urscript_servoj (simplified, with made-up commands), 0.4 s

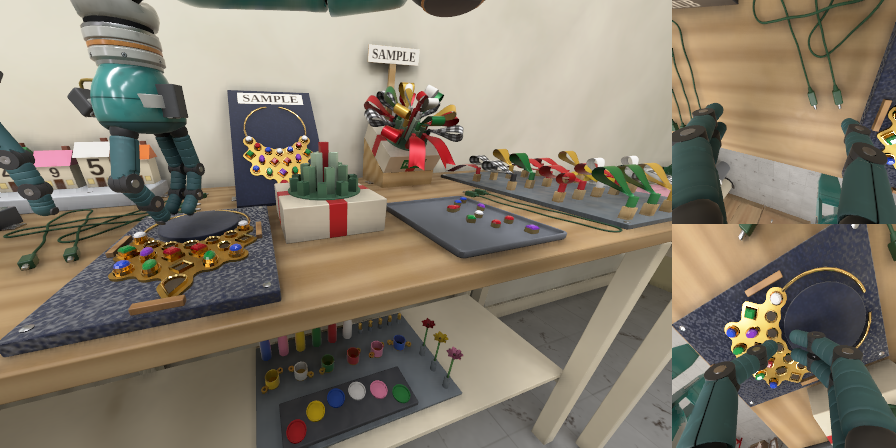R joints 108 16 -69 62 85 -93 91, 524 95 916, 1 1 -100, 92 -39 0, 13, tips 0 -16 146, 12 14 147, -12 15 147. L joints 115 68 -95 95 -85 89 -40, 529 291 949, 0 26 -97, 2 -97 -26, 126, tips 0 75 146, 12 -74 147, -12 -74 147. Torso joints 436. Base. Head -16 23. Camera 193 -26 1010, 89 -26 -38, -28 -96 0
right: servoj([1.8763, 0.2779, -1.1979, 1.0774, 1.4864, -1.6212, 1.5834])
right: rq_move(228)
right: set_thumb([0.000, -0.016, 0.146])
right: set_index([0.012, 0.014, 0.147])
right: set_middle([-0.012, 0.015, 0.147])
left: servoj([2.0009, 1.1885, -1.6513, 1.6497, -1.4817, 1.5555, -0.6949])
left: rq_move(0)
left: set_thumb([0.000, 0.075, 0.146])
left: set_index([0.012, -0.074, 0.147])
left: set_middle([-0.012, -0.074, 0.147])
set_torso([0.436])
set_base([0.000, 0.000, 0.0000])
set_head([-0.2808, 0.3933])

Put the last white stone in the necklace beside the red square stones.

right: servoj([1.7850, 0.5930, -1.1449, 1.4967, 1.5259, -1.6798, 1.6744])
right: set_index([0.012, 0.015, 0.147])
left: servoj([2.0045, 1.0217, -1.6316, 1.6116, -1.4658, 1.5634, -0.5645])
left: set_thumb([0.000, 0.075, 0.145])
set_base([0.000, 0.000, -0.0002])
